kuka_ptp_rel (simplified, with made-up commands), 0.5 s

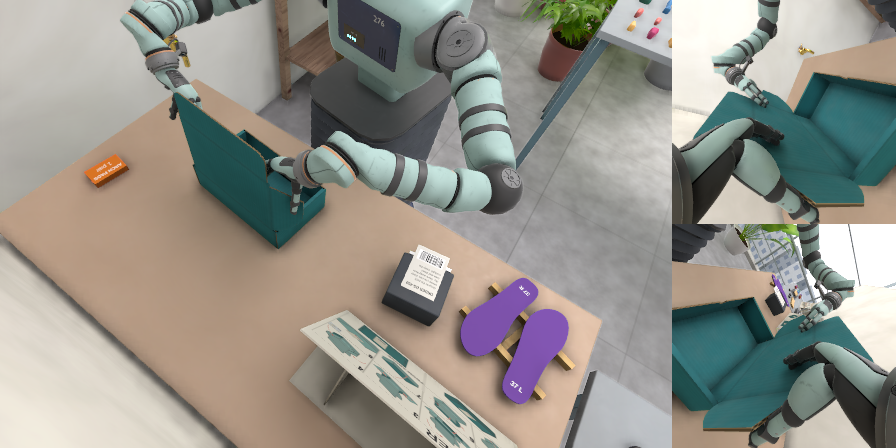R joints 58 51 -29 98 118 -84 -31, 536 -130 1010, 33 15 -93, -10 99 12, 81, tips 11 -11 103, 18 88 105, 5 89 105. L joints 61 63 -40 107 113 -68 -25, 518 142 1009, 35 -9 -93, -4 99 -11, 81, tips 10 12 103, 18 -89 104, 5 -89 106. Torso joints 235. Base. Camera 785 511 1645, -41 -32 -86, -69 72 6

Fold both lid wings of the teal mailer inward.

R: PTP_REL {A1 -4.23, A2 1.87, A3 -0.20, A4 13.20, A5 -19.32, A6 11.45, A7 23.46}
R: SET_thumb({thumb_x 1.4, thumb_y 0.7, thumb_z 0.5})
R: SET_middle({middle_x -2.2, middle_y 1.7, middle_z 0.3})
L: PTP_REL {A1 -1.94, A2 1.28, A3 -1.19, A4 11.91, A5 -24.79, A6 7.82, A7 31.40}
L: SET_thumb({thumb_x 2.7, thumb_y -1.2, thumb_z 0.4})
L: SET_middle({middle_x -1.3, middle_y -0.3, middle_z 0.4})
